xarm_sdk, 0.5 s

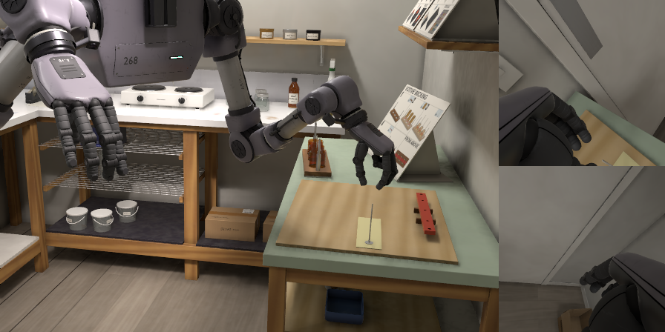R 483 -393 363, 0 0 -100, 100 0 0, 96, tips 15 -12 123, 26 105 124, 5 106 125, -16 106 122, -40 102 103. L 447 347 165, -1 0 -100, -96 -27 1, 24, tips 15 -27 124, 22 -66 125, 5 -66 125, -11 -41 66, -27 -38 59. Base. Camera 1151 -758 571, -68 68 -28, 70 71 2
right.set_servo_cartesian([483.3, -392.5, 362.8, -180.0, 0.0, 90.0])
right.set_gripper_position(850)
right.move_thumb(15.0, -12.1, 123.1)
right.move_index(25.9, 105.4, 124.4)
right.move_middle(5.0, 106.3, 125.3)
right.move_ring(-16.1, 106.2, 121.7)
right.move_little(-39.7, 102.0, 103.2)
left.set_servo_cartesian([447.5, 346.8, 165.4, 179.5, 0.1, -74.4])
left.set_gripper_position(211)
left.move_thumb(15.1, -27.2, 124.2)
left.move_index(22.2, -66.1, 125.4)
left.move_middle(5.0, -65.8, 125.2)
left.move_ring(-11.3, -40.5, 65.9)
left.move_little(-27.1, -38.0, 59.3)
base.move(0.0, 0.0, 0.0)

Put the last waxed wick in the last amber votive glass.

right.set_servo_cartesian([483.2, -392.6, 362.9, -180.0, 0.0, 90.0])
left.set_servo_cartesian([449.2, 345.2, 146.2, 179.5, 0.1, -74.4])
left.set_gripper_position(213)
left.move_thumb(15.0, -27.3, 124.2)
left.move_index(22.3, -66.1, 125.4)
left.move_middle(5.0, -65.7, 125.2)
left.move_ring(-11.3, -40.3, 65.3)
left.move_little(-27.1, -37.3, 58.9)
base.move(0.3, -0.4, 0.0)
